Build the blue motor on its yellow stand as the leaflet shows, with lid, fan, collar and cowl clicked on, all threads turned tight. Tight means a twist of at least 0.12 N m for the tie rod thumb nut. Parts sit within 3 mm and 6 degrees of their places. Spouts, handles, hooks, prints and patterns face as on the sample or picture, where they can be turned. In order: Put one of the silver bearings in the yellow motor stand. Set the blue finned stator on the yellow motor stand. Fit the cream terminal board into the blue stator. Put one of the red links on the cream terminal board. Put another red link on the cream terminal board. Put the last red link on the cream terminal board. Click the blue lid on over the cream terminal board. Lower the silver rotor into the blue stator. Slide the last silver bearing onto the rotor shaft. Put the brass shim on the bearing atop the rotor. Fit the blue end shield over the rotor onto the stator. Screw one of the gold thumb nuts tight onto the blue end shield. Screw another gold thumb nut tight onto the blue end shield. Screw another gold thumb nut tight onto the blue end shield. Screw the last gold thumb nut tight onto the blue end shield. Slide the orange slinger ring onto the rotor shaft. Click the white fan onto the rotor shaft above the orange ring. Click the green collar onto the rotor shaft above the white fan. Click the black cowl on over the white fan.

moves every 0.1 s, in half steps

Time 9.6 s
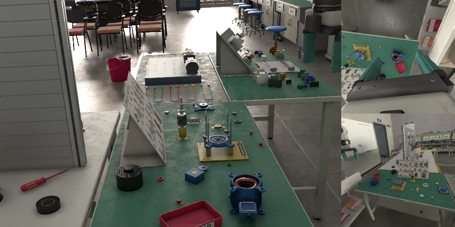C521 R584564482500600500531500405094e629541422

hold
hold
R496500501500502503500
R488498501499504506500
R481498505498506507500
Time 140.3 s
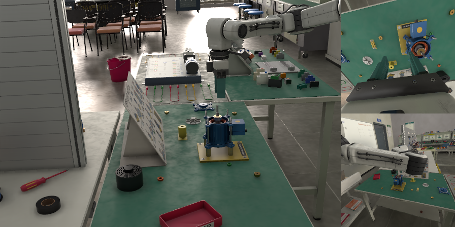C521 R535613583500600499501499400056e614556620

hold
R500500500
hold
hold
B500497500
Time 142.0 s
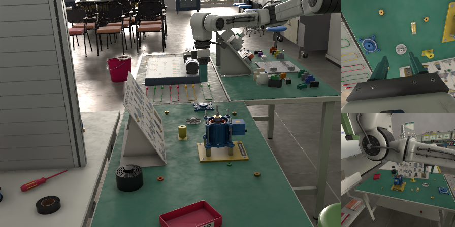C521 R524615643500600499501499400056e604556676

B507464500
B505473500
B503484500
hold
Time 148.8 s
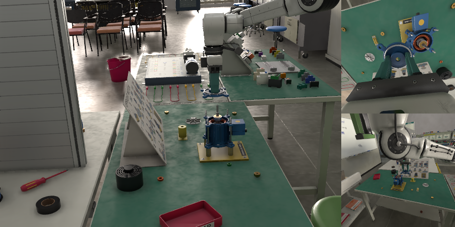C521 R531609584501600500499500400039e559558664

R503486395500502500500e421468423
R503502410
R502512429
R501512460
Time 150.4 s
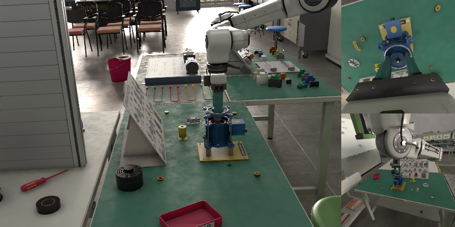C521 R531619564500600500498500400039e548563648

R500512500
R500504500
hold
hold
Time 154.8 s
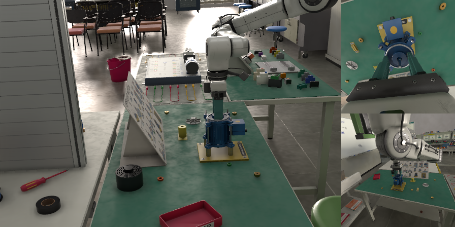C521 R531625564500600501498501400050e549565647

R502432501498494501488e490462509
R509420524498470501500e498444530
R516440549498442501500e515442552
R522478571500422500500
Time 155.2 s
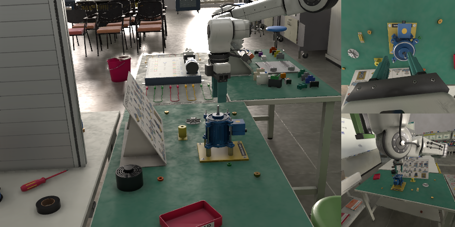C521 R533611570499600500526500403046e549556653

R525514578500416500500
R524544574499414498500
R522560569502412499500
R519570559502410499500e541492542
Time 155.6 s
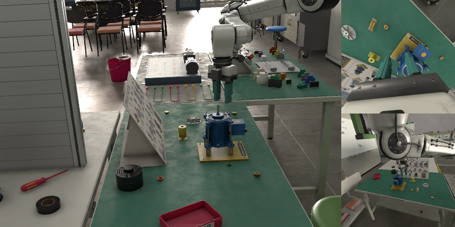C521 R538621585500600500577500437038e560553667

R517574553500412500500e535490534
R517578551500412500500e529490527
R516578549500412500500e525494522
R516578549500412500500e517488516
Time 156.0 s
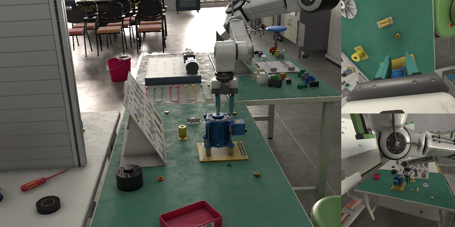C521 R541635594501600500599499487038e566551673

R516578547500412500500
R515570546501420502500
R513558538501432502500
R509536523500458500500
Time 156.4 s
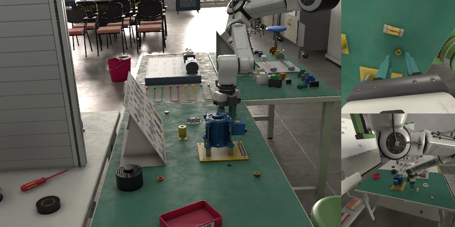C521 R545651604500600500589499546038e568549675

hold
hold
hold
R500516500
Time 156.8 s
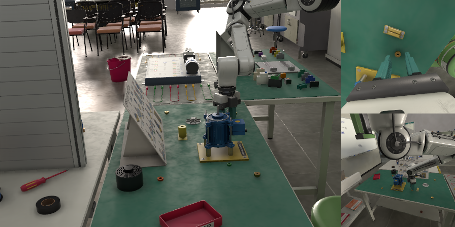C521 R545652605501600500587499549038e568549675

R500534500e515540500
R499540498e525558501
R500532500
R500518500
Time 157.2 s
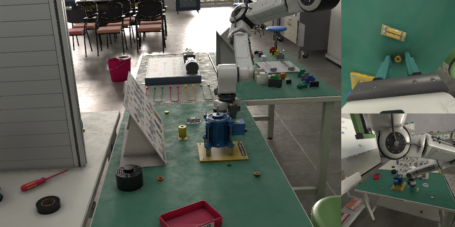C521 R545659605501600500587499548038e571558674

hold
R500500500
R500500500501500502462
hold
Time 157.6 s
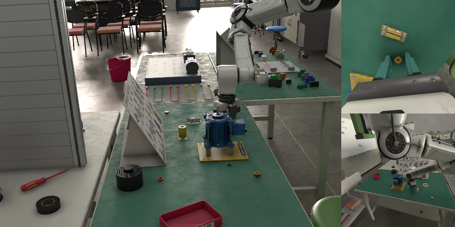C521 R544660605500600501587500549038e571559674

hold
hold
hold
hold
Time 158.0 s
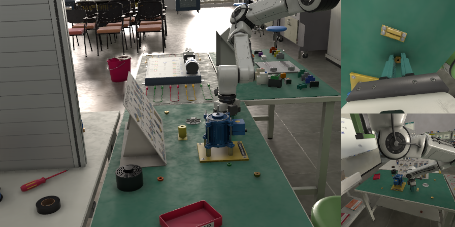C521 R544660605500600501587500548019e571559674

hold
hold
R496472495500474500500
R492444488500446500500e465438495
R488432479500426500500e464438492
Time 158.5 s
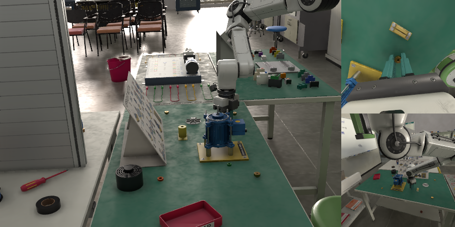C521 R543653603500600501573500568019e568553674

R486438473499416498500e460436484
R484440467499412498500e448422471
R484440465500410500500e443412460
R484440465500410500500
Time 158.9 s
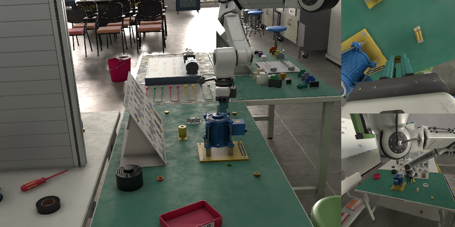C521 R540640596500600500518500598019e558537668

R486440465500410500500
R489440462500412500500
R491442463500412500500
R493442462500410500500e482438466
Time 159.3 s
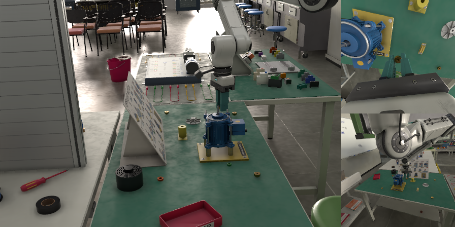C521 R538628589500600500456499590019e550519658

R497442461500410500500e490456474
R504450455499410498500e490476478
R508460448499410498500e481478464
R514482442500412500500e470484448
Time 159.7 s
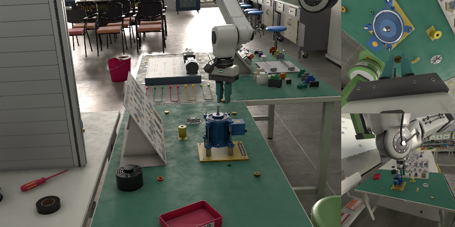C521 R539618579500600500411500545019e547512652

R515498444498422501500
R512506463498450501500
hold
hold
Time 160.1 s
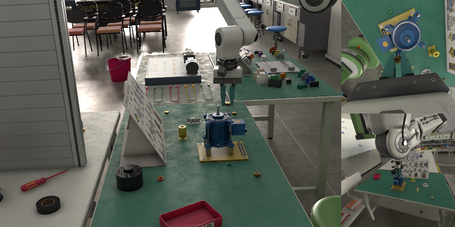C521 R541619573500600499401500517019e542512644

hold
R500510500
R500520500502500499500
R500524500
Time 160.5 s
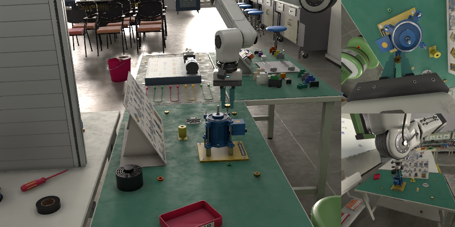C521 R540622573500600500401500517019e542514644

R501520502
R501518502
R500514500
R500508500
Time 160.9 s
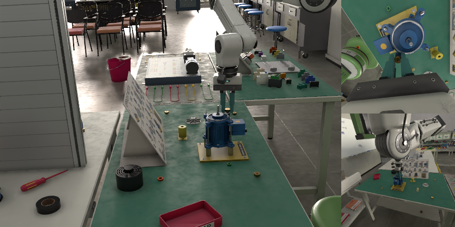C521 R541625573500600500401500517019e541517644

hold
hold
R500500500500546500500
R500500500500590500500
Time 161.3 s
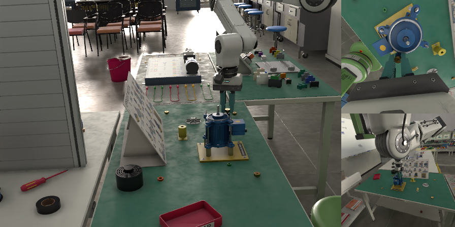C521 R541625573500600500407500537019e541519645

R500500500500612500500
R500500500500614500500
R500500500500614500500e511546524
R500500500500614500500
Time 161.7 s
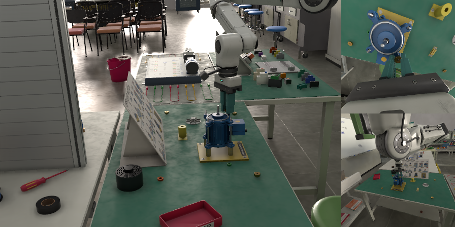C521 R541625573500600500462500593019e543528650

R500500500499614498500
R500500500499614498500
R500500500500614500500
R500500500500614500500e515544516
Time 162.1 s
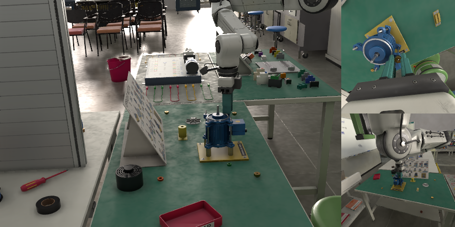C521 R541625573500600500542500591019e546539654

R501500502500614500500
R501500502500614500500
R501500502499614498500
R501500502499614498500e519550509
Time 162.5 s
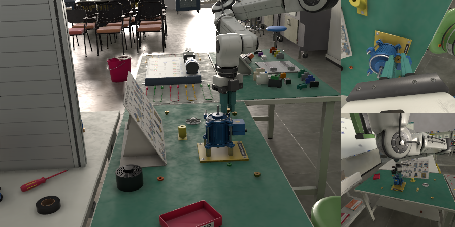C521 R541625573500600499595500532019e550549657

R501500502500614500500
R501500502500614500500
R501500502499614498500
R501500502499614498500e523552500
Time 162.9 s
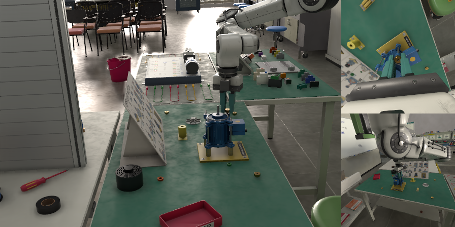C521 R541625573499600499588500453019e554560658

R501500502499614498500
R501500502499614498500
R501500502499614498500e525554493
R501500502499614498500
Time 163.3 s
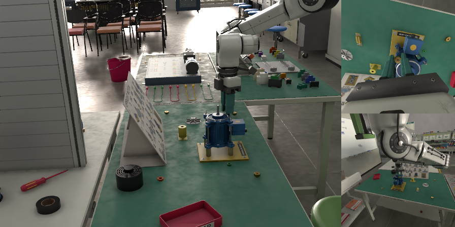C521 R541625573500600500526500404019e559571657

R501500502499614498500e515528496
R501500502499616498500e500500500
R501500502499614498500e498496501
R501500502501606498500e494490502
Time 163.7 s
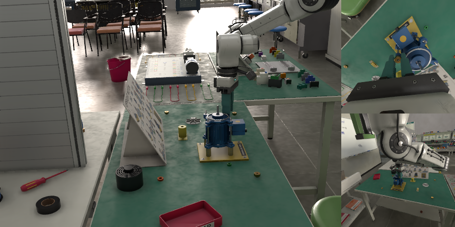C521 R541625573500600499448500414019e561575656

R501500502502570499500e492486502
hold
hold
hold
R501500502500500500510
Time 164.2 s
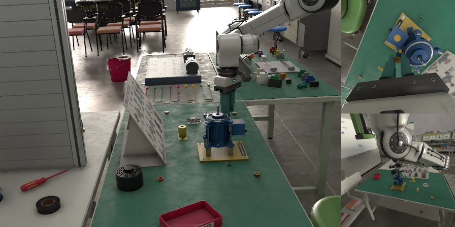C521 R541625573500600499431500428019e560574656

R501500502500500500506
hold
hold
R500502500502474499500
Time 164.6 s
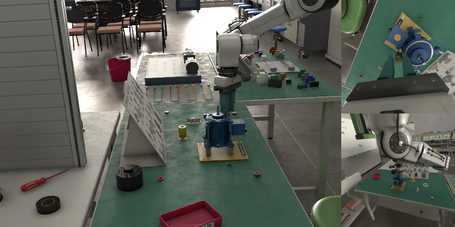C521 R540625573500600499432500427025e561574657

R502500499502434499500e480462504
R502500499500402500500
R504500499500390500500
R502500499500388500500e474444503
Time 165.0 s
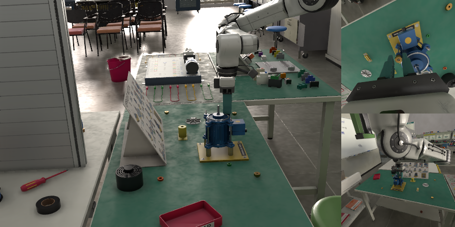C521 R541625573500600500493500400025e557565658

R501500498500390500500
R502500499500390500500
R502500499500390500500e478444496
R500500500500390500500
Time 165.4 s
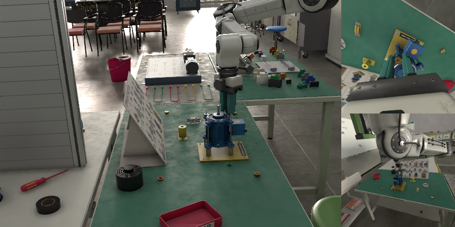C521 R541626573500600500566500425025e552554658

R498498501500390500500
R500498500500390500500e483452492
R500498500500390500500
R500500500500390500500e482446489
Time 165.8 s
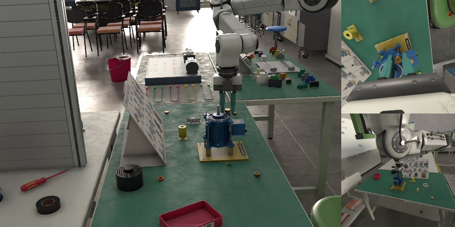C521 R541625573501600500600499493025e548543656

R500500500498392501500
R502500499498392501500
R501498498501390502500e484452480
R500498500501390502500
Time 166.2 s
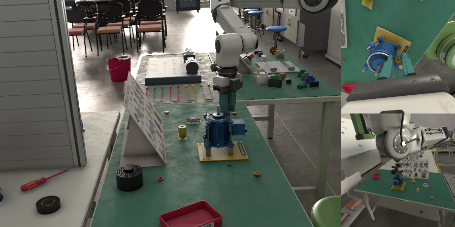C521 R541625573500600500576500566025e545533653

R500500500500390500500
R500500500500390500500
R500498500500390500500e488452474
R502498499500390500500
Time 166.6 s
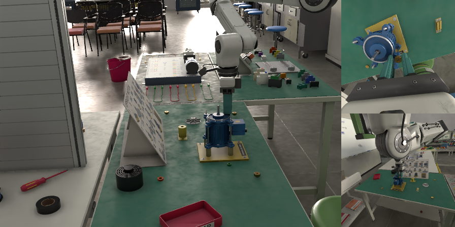C521 R541625573501600500507500600025e542524648

R500500500500390500500
R500500500498390501500e492456473
R500498500498390501500e496468478
R500498500500414500500e499496498
